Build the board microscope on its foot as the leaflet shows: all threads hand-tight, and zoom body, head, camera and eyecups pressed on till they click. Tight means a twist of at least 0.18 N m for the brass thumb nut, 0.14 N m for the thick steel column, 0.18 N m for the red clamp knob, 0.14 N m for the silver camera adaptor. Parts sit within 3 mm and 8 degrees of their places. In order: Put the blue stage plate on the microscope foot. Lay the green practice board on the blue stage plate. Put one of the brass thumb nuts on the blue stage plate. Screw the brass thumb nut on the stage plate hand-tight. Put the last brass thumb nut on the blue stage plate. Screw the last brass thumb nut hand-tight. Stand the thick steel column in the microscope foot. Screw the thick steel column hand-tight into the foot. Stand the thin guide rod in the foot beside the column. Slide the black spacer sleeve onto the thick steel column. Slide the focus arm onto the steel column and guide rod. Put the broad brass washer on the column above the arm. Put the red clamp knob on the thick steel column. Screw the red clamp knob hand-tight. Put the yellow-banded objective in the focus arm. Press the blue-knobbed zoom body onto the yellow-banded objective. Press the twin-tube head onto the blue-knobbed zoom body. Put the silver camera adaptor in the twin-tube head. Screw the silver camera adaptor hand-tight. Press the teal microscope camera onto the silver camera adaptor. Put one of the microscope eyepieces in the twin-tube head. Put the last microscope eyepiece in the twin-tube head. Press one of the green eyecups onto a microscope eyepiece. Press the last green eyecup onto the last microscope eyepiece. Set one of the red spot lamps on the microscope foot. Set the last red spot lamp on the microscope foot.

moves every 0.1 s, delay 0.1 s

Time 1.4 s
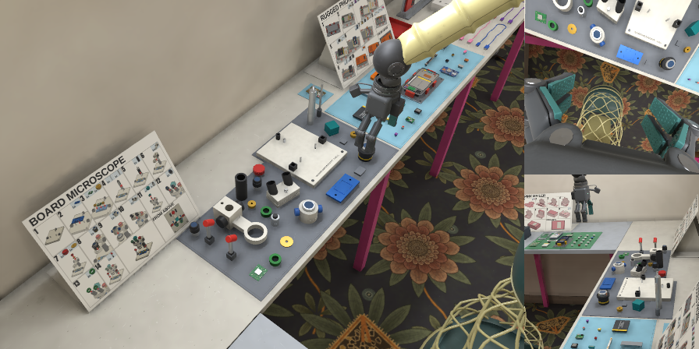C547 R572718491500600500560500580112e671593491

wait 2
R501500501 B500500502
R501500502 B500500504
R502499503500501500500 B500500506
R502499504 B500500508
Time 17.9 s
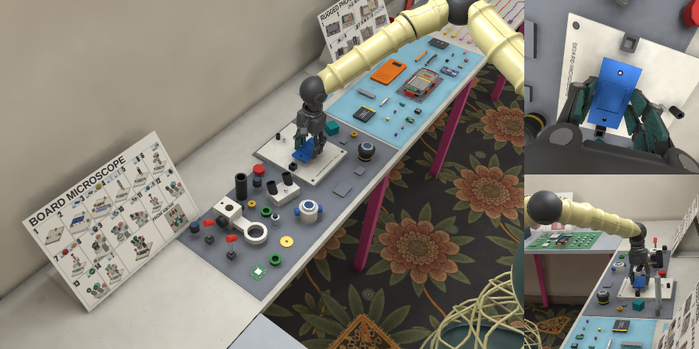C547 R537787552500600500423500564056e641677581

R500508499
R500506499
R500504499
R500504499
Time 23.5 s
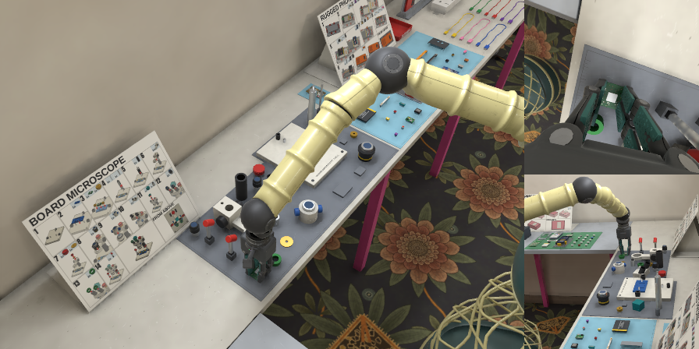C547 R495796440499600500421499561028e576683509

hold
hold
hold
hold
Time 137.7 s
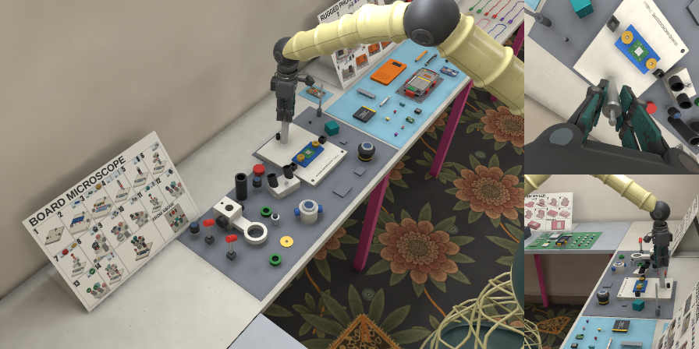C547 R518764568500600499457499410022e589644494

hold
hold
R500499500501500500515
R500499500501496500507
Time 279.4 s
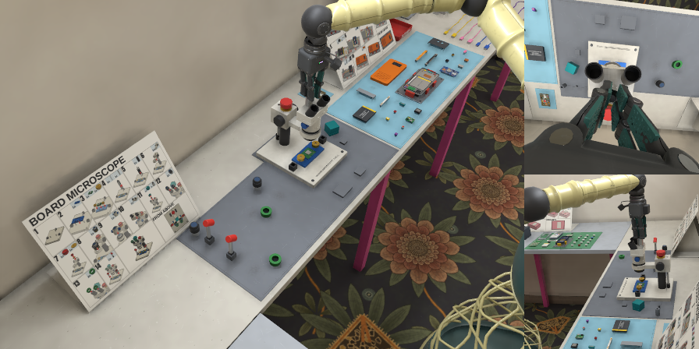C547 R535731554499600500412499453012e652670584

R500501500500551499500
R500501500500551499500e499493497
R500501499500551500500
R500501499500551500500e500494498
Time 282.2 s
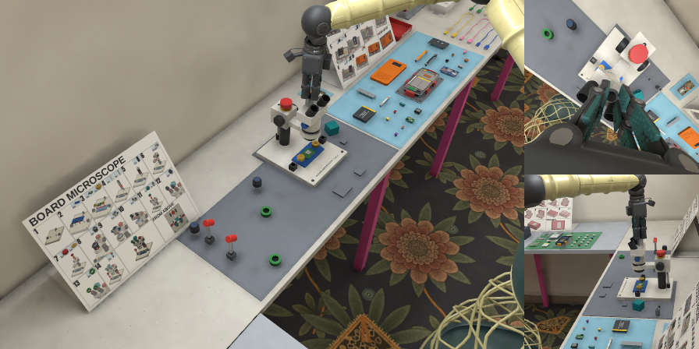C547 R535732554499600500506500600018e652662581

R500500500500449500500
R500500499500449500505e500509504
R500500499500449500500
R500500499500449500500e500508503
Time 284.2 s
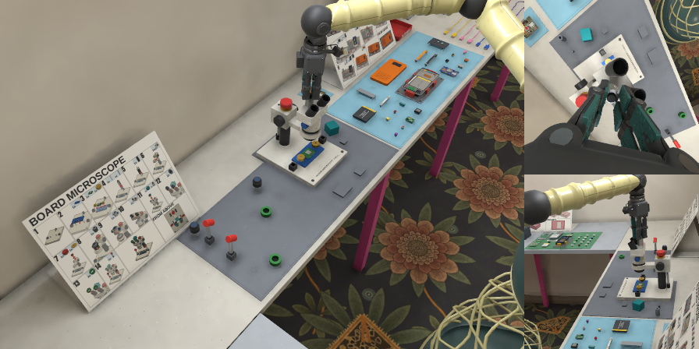C547 R535732554500600500500500400020e652674585

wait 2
R500499500500500500497
R499499500
hold
R500499499500500500497
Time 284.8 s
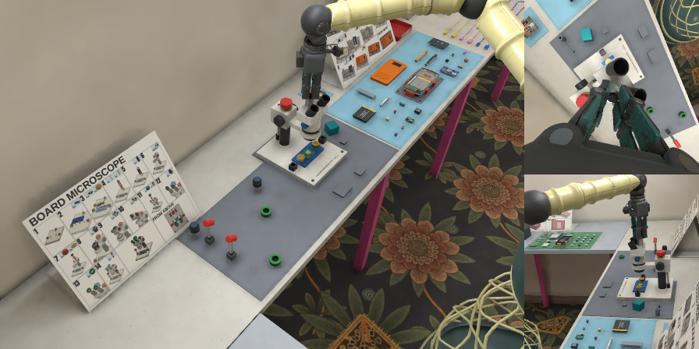C547 R535731554500600500500500400017e651674585

hold
R500499499500500500496
hold
R500499500500501500500
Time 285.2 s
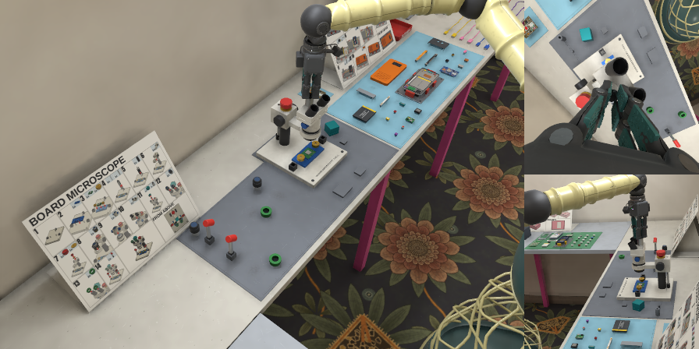C547 R535731554500600500500500400012e651674585

R500499500500508500500
R500499500501516500497e500500500
R500500500501526500500
R500500500500536500500
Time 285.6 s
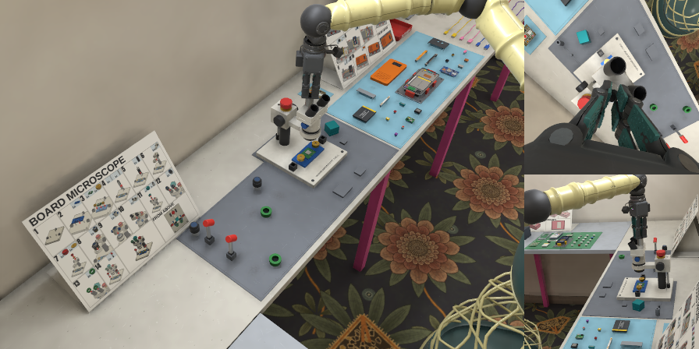C547 R535731554500600500484500401012e651674585

R500500500500544501500e501496499
R500500500500549500500
R500500500500551500500e501496499
R500500500500551500500
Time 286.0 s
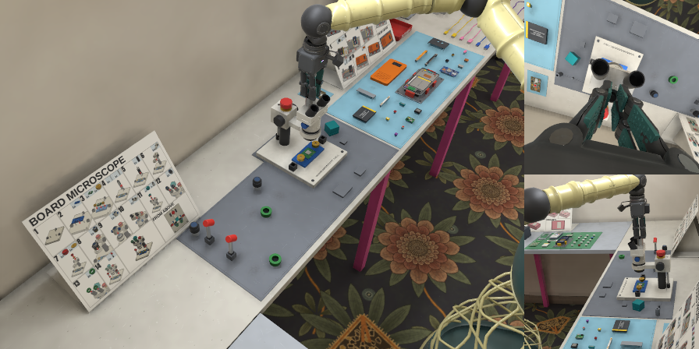C547 R535731554499600500425500433012e652671584

R500500500500551500500
R500500500500551500500e500494498
R500500500500551500500
R500500500500551500500
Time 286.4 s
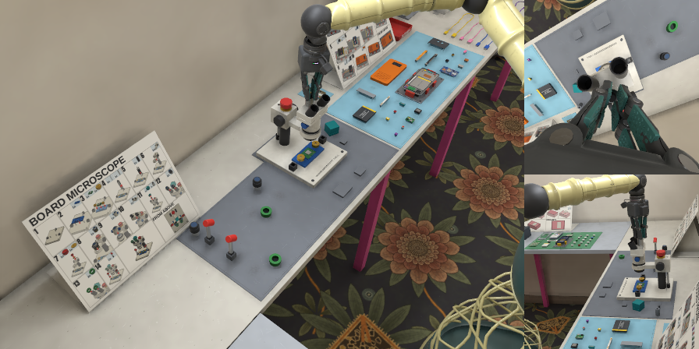C547 R535731554499600500400499504012e652668583

R500500499500551500500e499493497
R499500499500551500500
R500500500500552500500e500493497
R500500500500551500500
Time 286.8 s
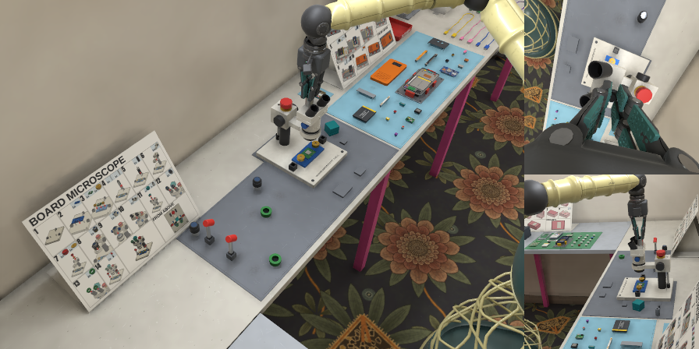C547 R535731554499600500431499573012e652665582

R500500500500551500500e501492497
R500500500499551500500
R499500499499551500500e500491496
R499500499500551500500
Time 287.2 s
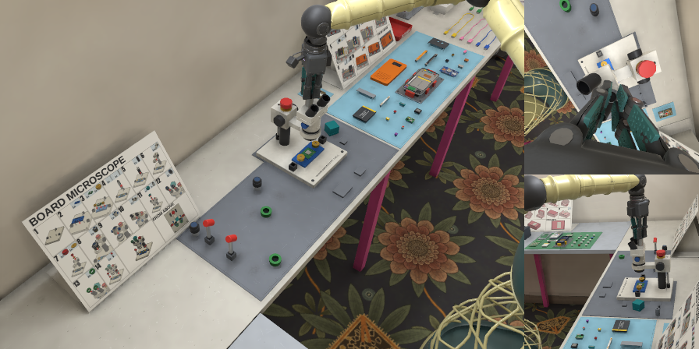C547 R535731554499600500501500600012e652661580

R500500500500547500500e499490495
R500500500500541500500
R500499500500532500500e499494497
R500499499500523500500
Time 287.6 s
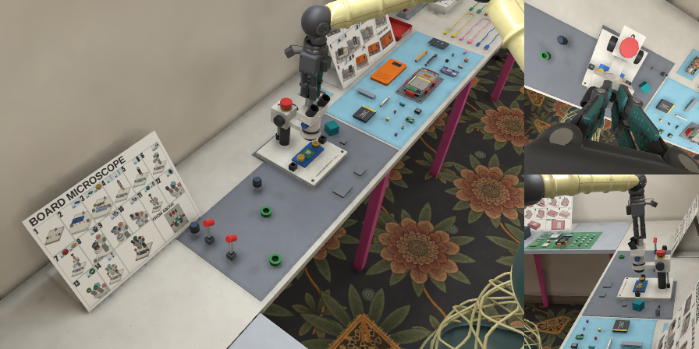C547 R535731554499600500563500578012e652657578

R500499499500512500500
hold
hold
R500499500500500500507
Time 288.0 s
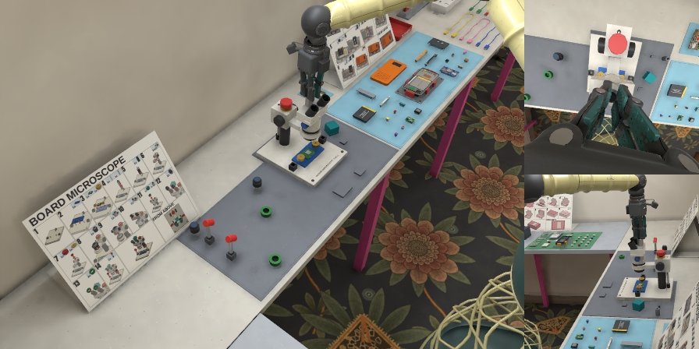C547 R535731554499600500574500567012e652656578

R500499500500497500500
R500500499500479500500
R500500499500460500500e500511505
R500500499500451500500
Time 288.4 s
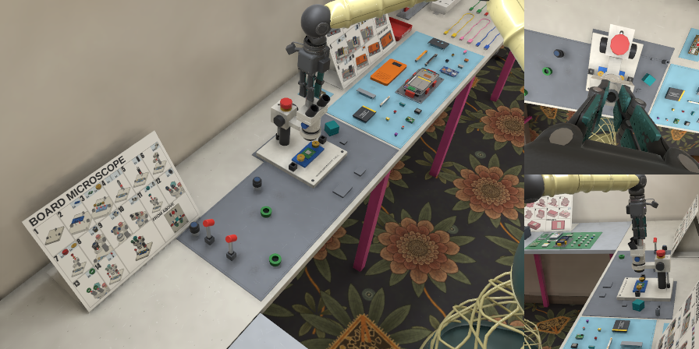C547 R535731554499600500558500581019e652658579

R500500500501449500500e500511505
R500499499501449500500
R500500499500448500500e500511505
R500499499500449500500
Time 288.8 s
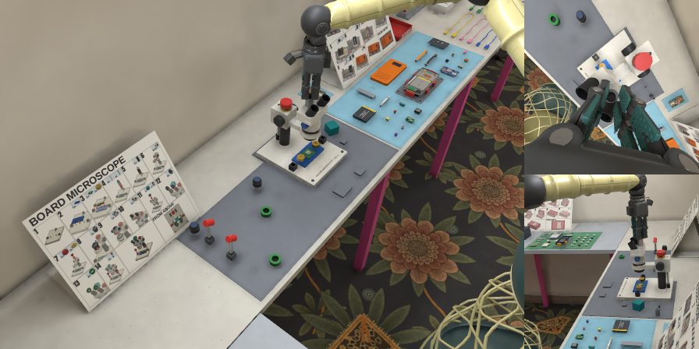C547 R535731554499600500485500599019e652663581

R500500500501449500500e500510504
R500500499501449500500
R500500499500449500500e500510504
R501500499500449500500
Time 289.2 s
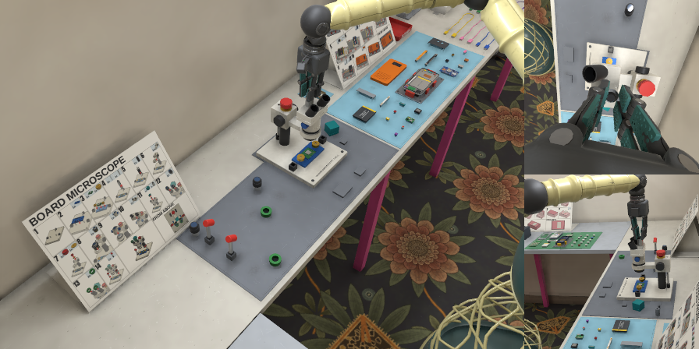C547 R535731554499600500420499561019e652667583

R501500500500449500500
R500499499500449500500e500508503
R499499499500449500500
R500500499501449500500e500509503
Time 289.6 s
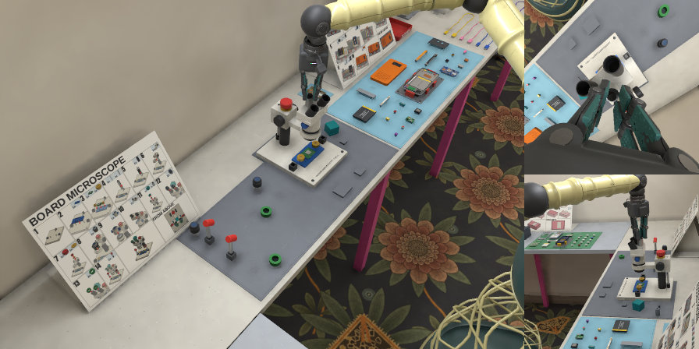C547 R535731554500600500401500488019e651670584

R500499499501449501500
R501500499500449500500
R500499500500449500500e500506502
R500499500500449500500
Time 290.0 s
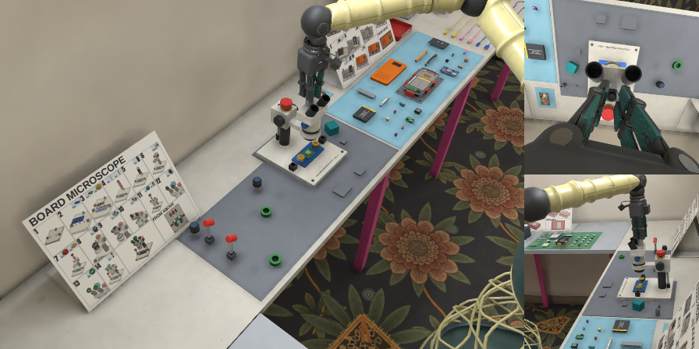C547 R535731554499600500437500422019e651673585

R500500500500449500500e500507502
R500500499501457500500
R500500499500477500500
R500498498500493500500
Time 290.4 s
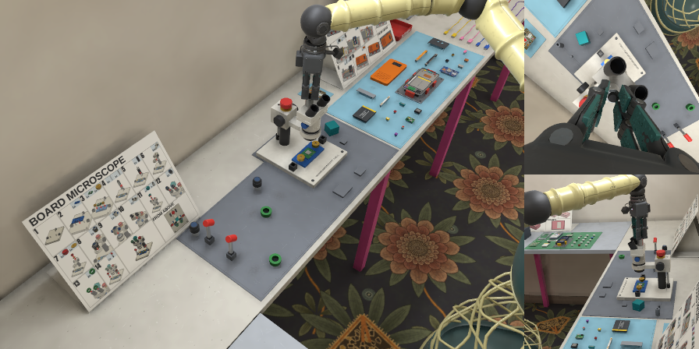C547 R535732554499600500499500400019e651674585

hold
hold
hold
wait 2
R500500499500500500503
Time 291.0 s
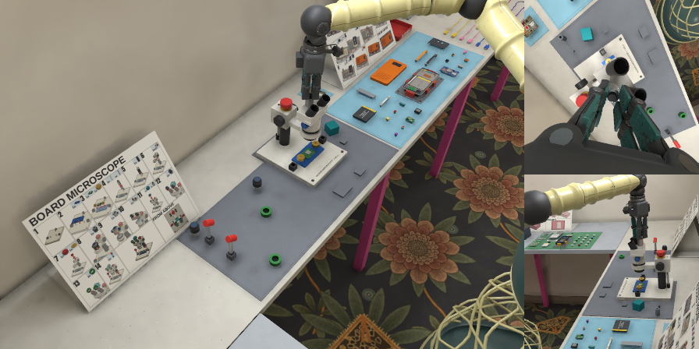C547 R535731554500600500501500400019e651674585

R500500499500500500503
R500499499500500500494
hold
hold
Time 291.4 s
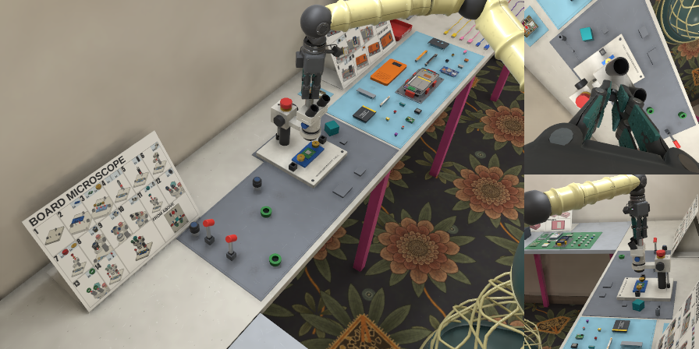C547 R535731554500600500501500400013e651674585

hold
R500500500500500500496
R500500500500500500497
R500500500500503500497
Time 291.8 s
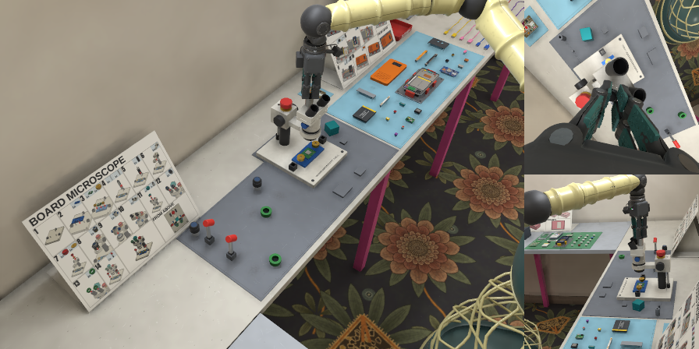C547 R535731554500600500501500400012e651674585

R500500500500510500500
R500499500500519500500e500500500
R500500499500529500500
R500500499500538500500
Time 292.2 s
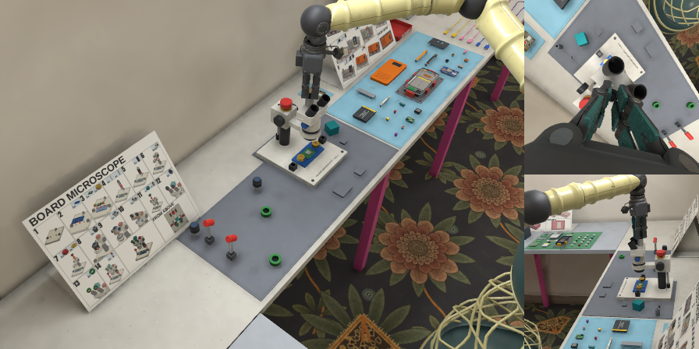C547 R535731554500600500474500404012e651674585

R500500499500545500500e500496499
R500500500500550500500
R500500500500551500500e500494498
R500500499500551500500
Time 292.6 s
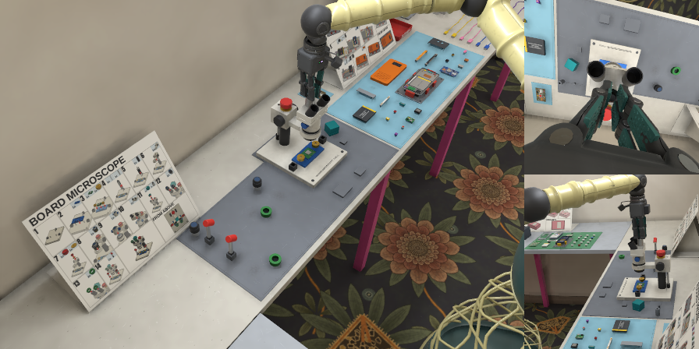C547 R535732554499600500417499445012e652671584

R499500499500551500500e500494498
R499500500500551500500
R500500500500552500500e500494498
R500500499500552500500
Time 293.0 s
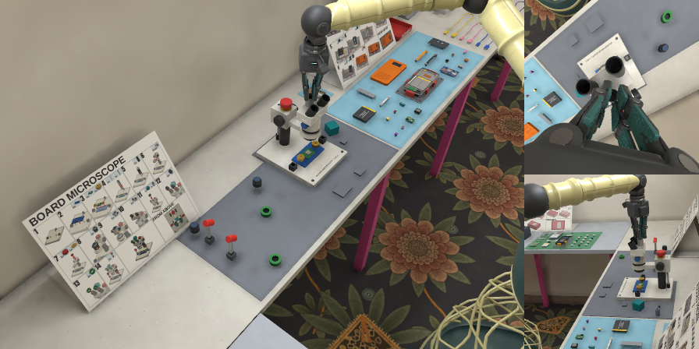C547 R535732554499600500402499519012e652668583

R500500500500551500500e499493497
R499500499500551500500
R499500499500551500500e499492496
R500500500499551500500
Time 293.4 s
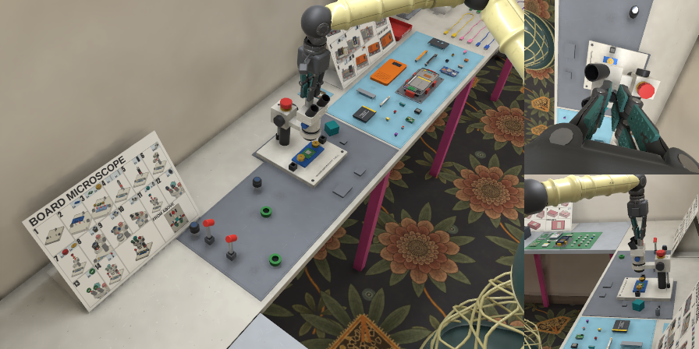C547 R535732554499600501443499582012e652665582

R500500500499551500500e500492497
R499500499500551500500
R499500499500551500500e500491496
R500500500500550500500
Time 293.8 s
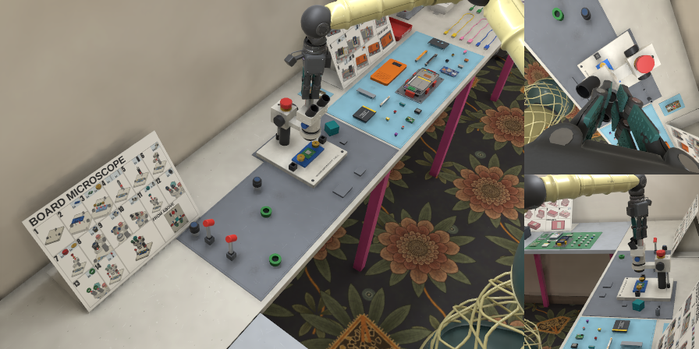C547 R535732554499600500516500599012e652661580

R500500500500546500500e499492496
R500500500500539500500
R499499500500529500500
R499499499500519500500
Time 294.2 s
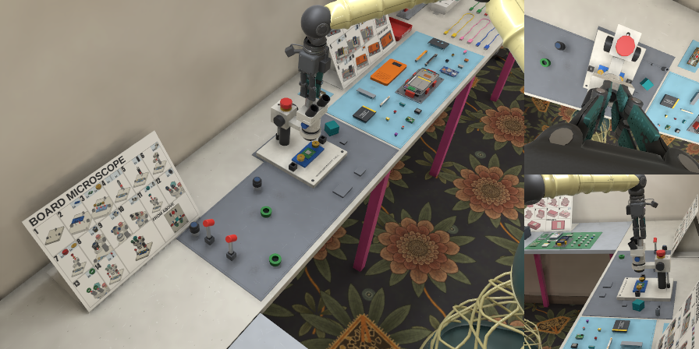C547 R535732554499600500568500574012e652657578

R500499499500509500500
hold
hold
R500499500500500500507
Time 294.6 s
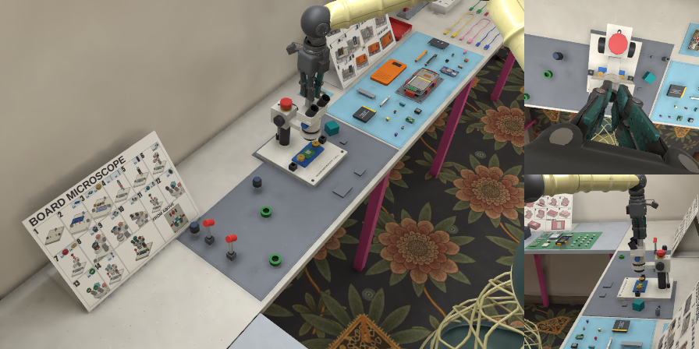C547 R535732554499600500574500568012e652656578

R499499500500497500500
R500500499500478500500e500508504
R500500499500458500500
R500501500500449500500e501513506
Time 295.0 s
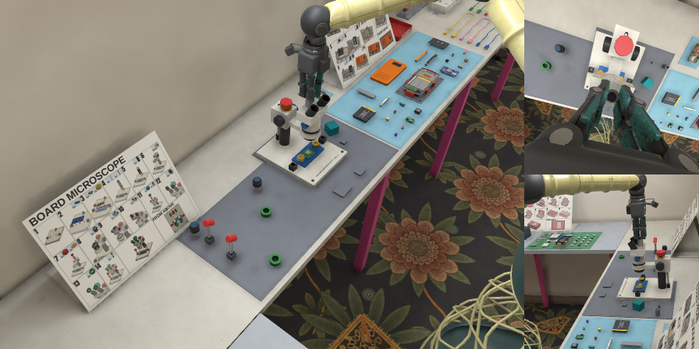C547 R535732554499600500548500588019e652659579

R500499499500449500500
R500500499501449500500e500511505
R500499499501449500500
R501500499500449500500e501509504
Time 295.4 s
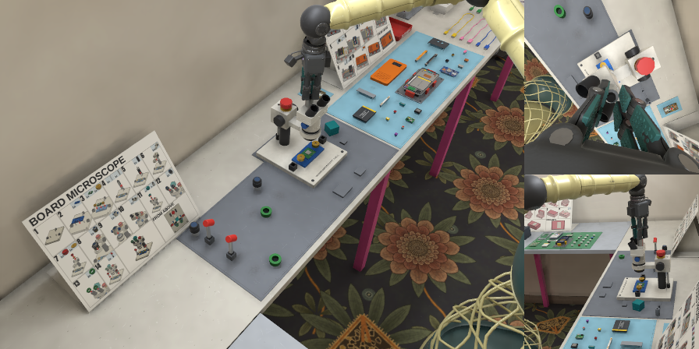C547 R535732554500600501473499596019e652663581

R500500499500449500500
R500500499500449500500e500510504
R500498499500449500500
R501500500501449500500e501509504
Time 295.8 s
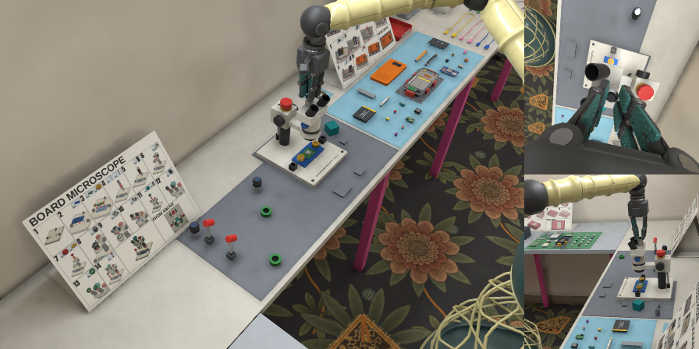C547 R535732554500600500414500551019e651667583

R500500500501449501500
R500500499500449500500e500508503
R500499499500449500500
R500499499500449500500e499507502
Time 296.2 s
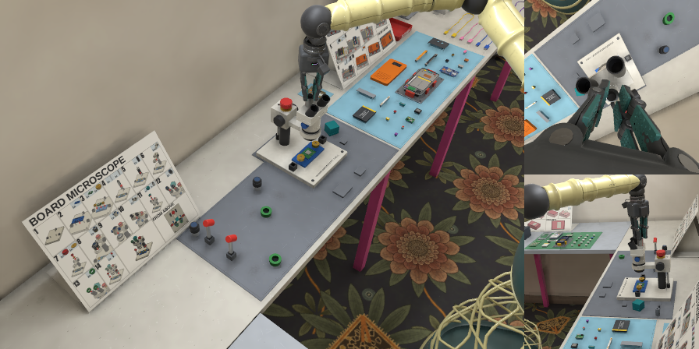C547 R535732554499600500403499477019e652670584

R500500499500449500500
R500500499500449500500e500507502
R500499499501449500500
R501499500501449500500e500506502
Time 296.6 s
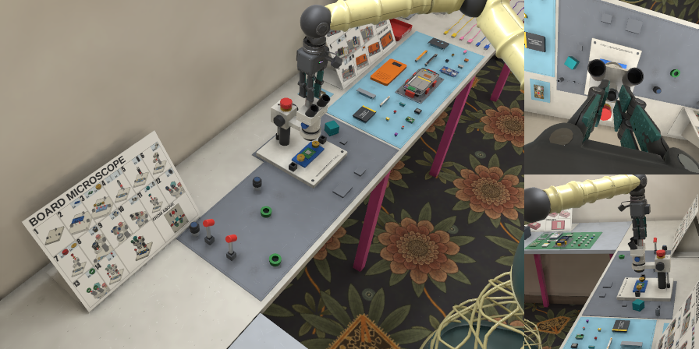C547 R535732554500600500446500416019e651673584

R500499499500449500500
R500500499500459500500e500507502
R500500499500479500500
R500500499500494500500
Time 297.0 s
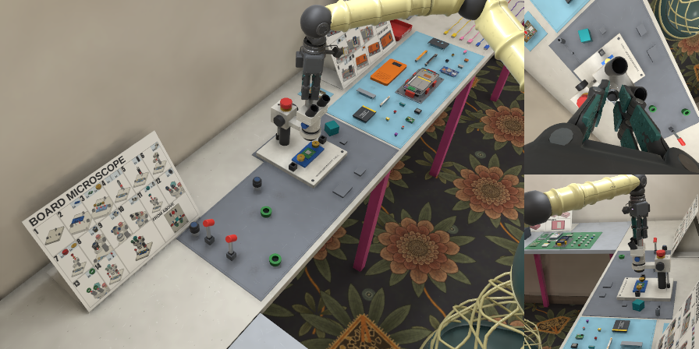C547 R535732554500600500500500400019e651675585

hold
hold
hold
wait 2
R500499499500500500497
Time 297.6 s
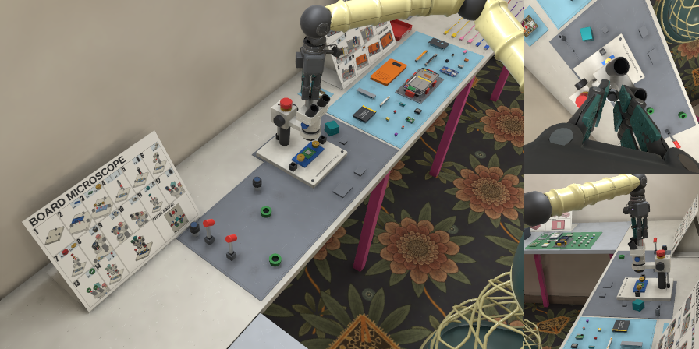C547 R535732554500600500501500400019e651675585

R500499499500500500507
R501499499500500500505
hold
R500500500500500500505
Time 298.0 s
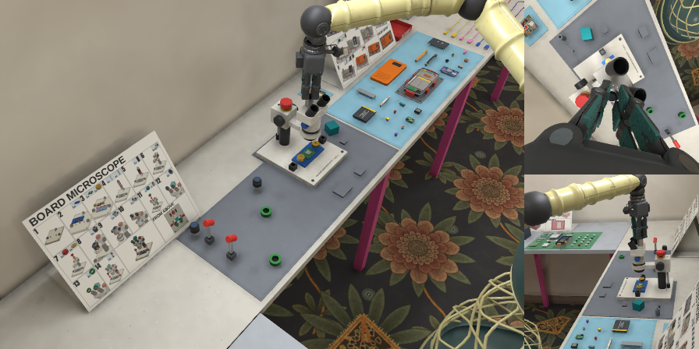C547 R535732554500600500501500400013e651675585

hold
R500500500500504500506
R500500500500511500500
R500500500500520500500
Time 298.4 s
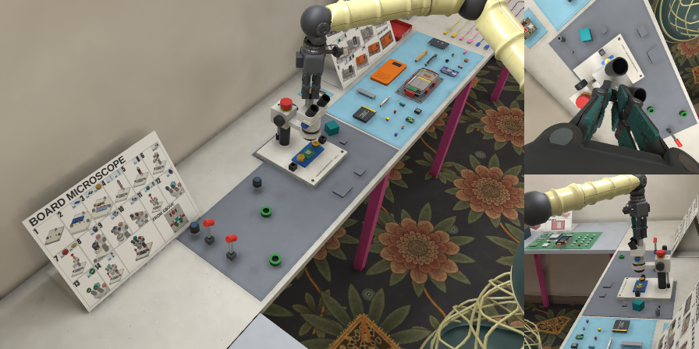C547 R535732554500600500494500400012e651675585

R500500499500530500500
R500500499500539500500e500496499
R500500500500546500500
R500500500500550500500e500496499
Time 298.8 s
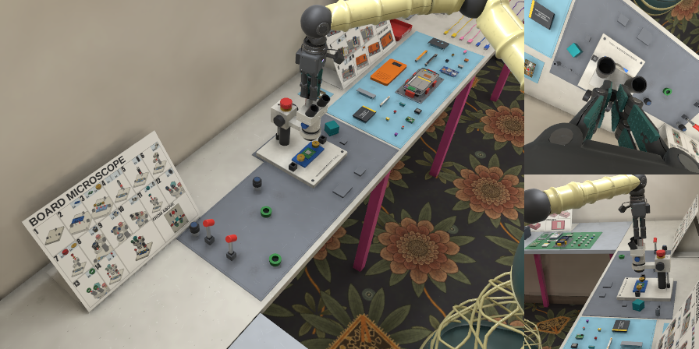C547 R535732554499600500442499419012e652672585

R500500499500551500500
R500500500500551500500e500494498
R500500500500551500500
R500500499500551500500e499493497
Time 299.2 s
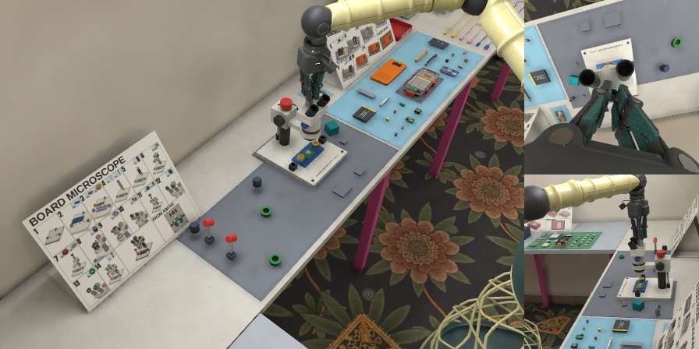C547 R535732554499600500402499482012e652670584

R499500499500551500500
R499500500500551500500e499494497
R500500500500551500500
R500500500499552500500e500494498
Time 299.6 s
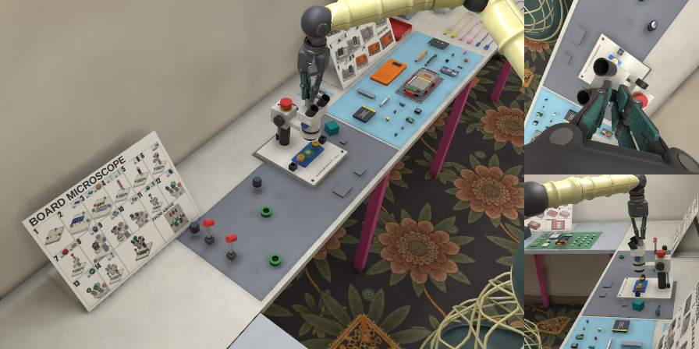C547 R535732554499600500417499556012e652667582

R500500499499551500500
R500500499500551500500e499492497
R500500499500551500500
R499500500500551500500e499492496
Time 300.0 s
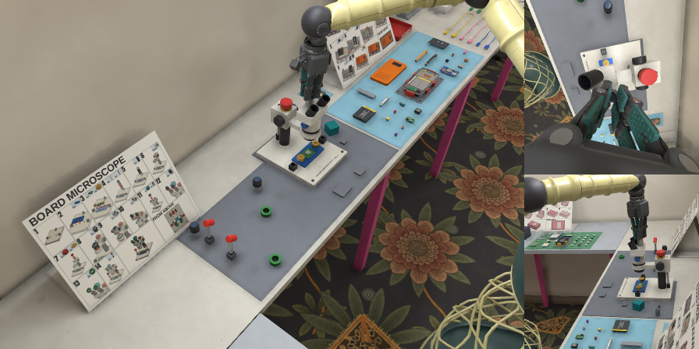C547 R535732554499600500480499598012e652663581

R500500500500551500500
R500500499499549500500
R499500499499545500500e499492496
R500500500500537500500
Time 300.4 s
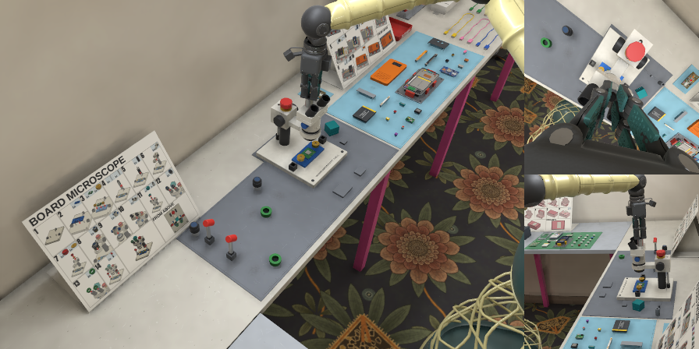C547 R535732554499600500550500586012e652659579

R500500500500528500500
R500500499500518500500
R499500499500509500500
hold
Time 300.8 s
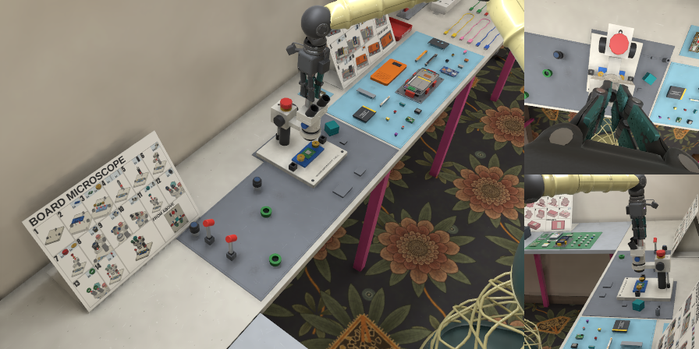C547 R535732554499600500574500568012e652657578

hold
R500500500500500500514
R500500500500496500507e500504502
R500500499500479500500e500508504
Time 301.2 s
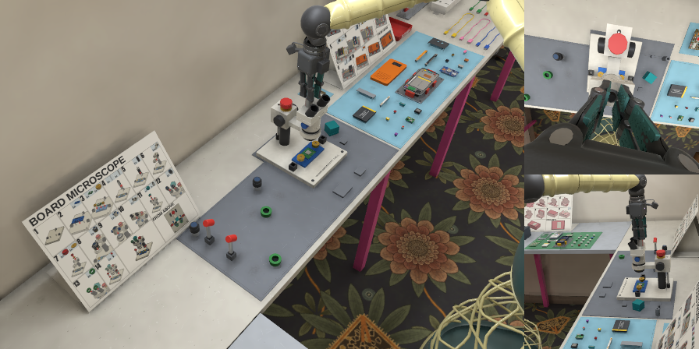C547 R535732554499600500573500569023e652657578

R500500499500460500500
R500499499500450500500e500511505
R500499499501449500500
R500500499501449500500e500511505
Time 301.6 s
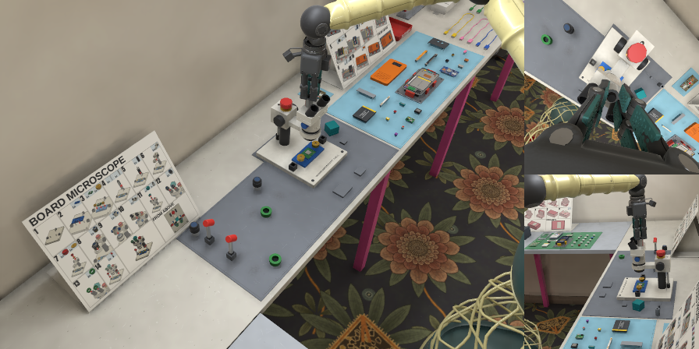C547 R535732554499600500513500599019e652661580

R500499499500449500500
R500500500500449500500
R500500499500449500500e500510504
R500500499500448500500
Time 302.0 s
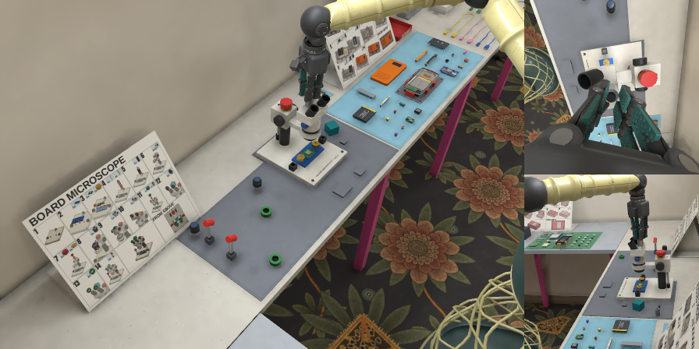C547 R535732554500600500441500581019e652665582

R500499500500449500500e501509504
R501499500501449500500
R501500499501449501500e501508503
R500500498500449500500
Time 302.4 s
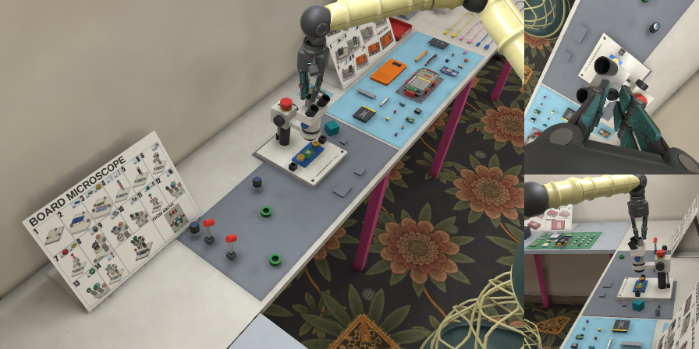C547 R535732554499600500401499516019e652669583

R500500499500449500500e499509503
R499499500500449500500
R500500500500449500500
R500499499500449500500e500507502
